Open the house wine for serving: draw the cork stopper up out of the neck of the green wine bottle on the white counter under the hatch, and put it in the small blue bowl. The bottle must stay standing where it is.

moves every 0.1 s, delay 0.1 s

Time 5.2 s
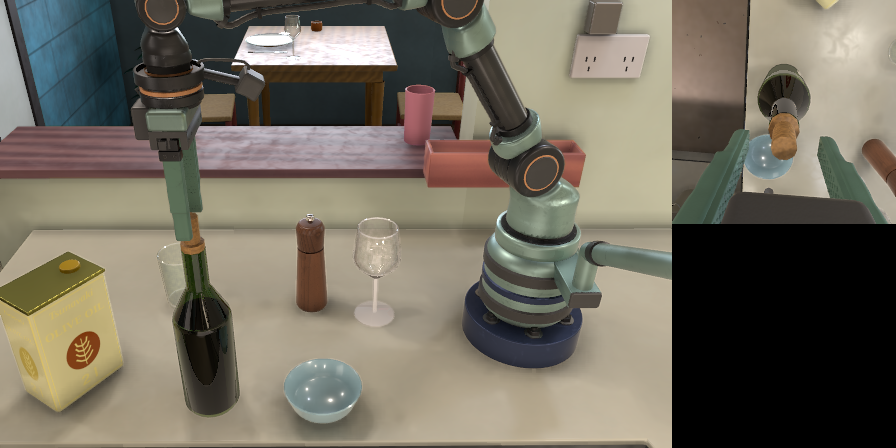C530 R459593407500600500499500600053

R500504500
hold
hold
R500500500500500500460
R500500500500500500460
R500500500500500500460
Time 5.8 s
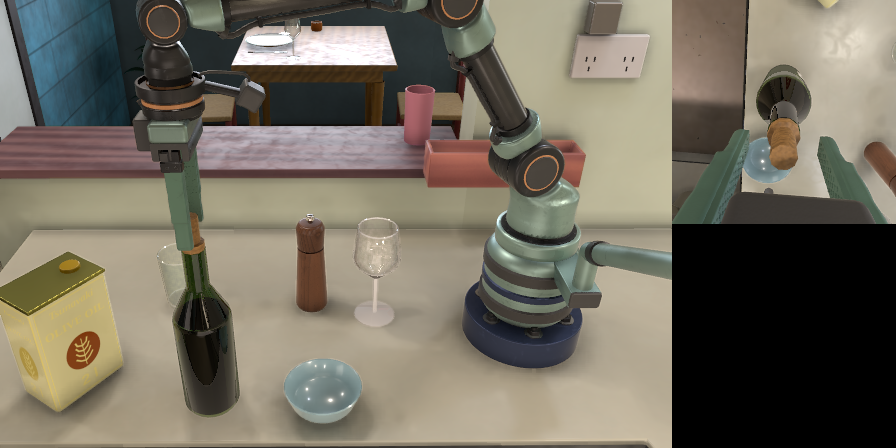C530 R459595407500600500499500600053

hold
R500500500500500500477
hold
hold
hold
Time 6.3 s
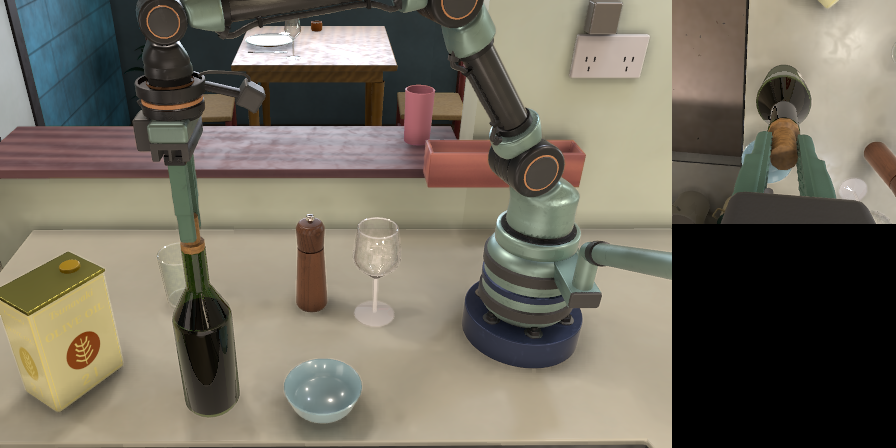C530 R459595407500600500499500600018

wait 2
R500495500
R501488500
R502478500
R504473499
R511478498
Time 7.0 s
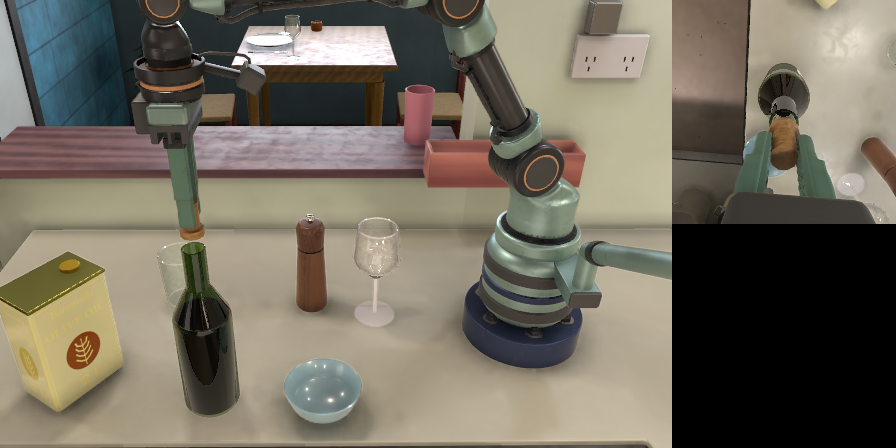C530 R460587407500600500499500600018

R520489497
R532505496
R539519494
R541532494
R539540495
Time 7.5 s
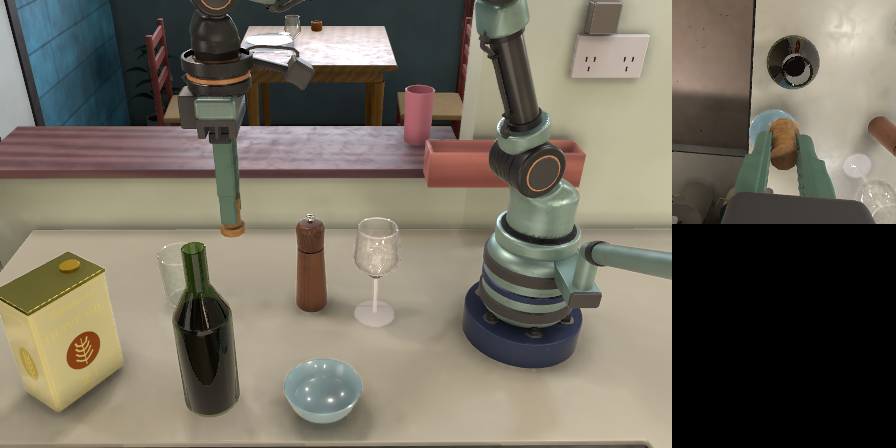C530 R476591404499600500499500600018

R535545496
R531548496
R526551496
R522553497
R517552498
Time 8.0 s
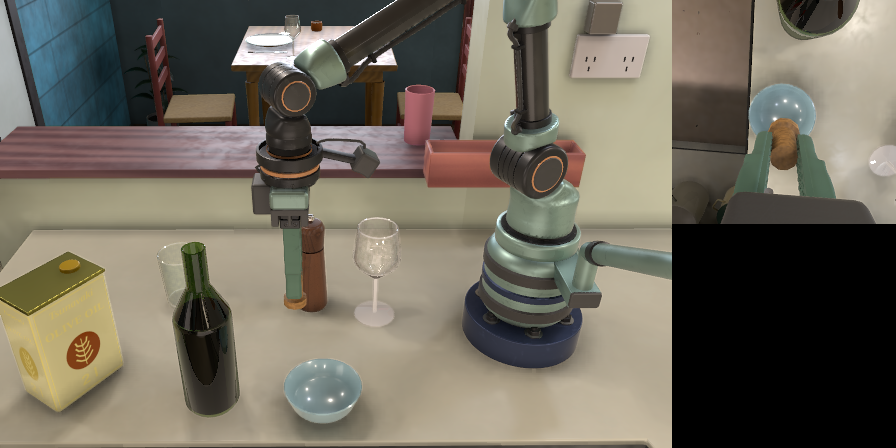C530 R491617402500600500499500600018

R513548499
R508537499
R505524499
R502512500
hold
